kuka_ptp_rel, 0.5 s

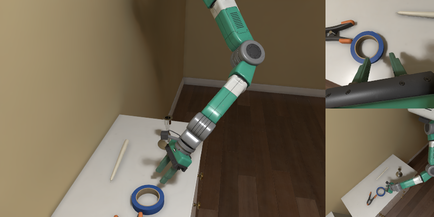R joints -53 48 103 72 99 39 49, 526 -77 75, 27 -54 -80, -89 -45 0, 46. Torso joints 474. Camera 1258 74 785, -84 -17 -51, -20 98 0

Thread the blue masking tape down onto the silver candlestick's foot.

PTP_REL {A1 14.14, A2 0.24, A3 -9.61, A4 -17.61, A5 -4.56, A6 -4.80, A7 -1.01}
GRIP(41.2)
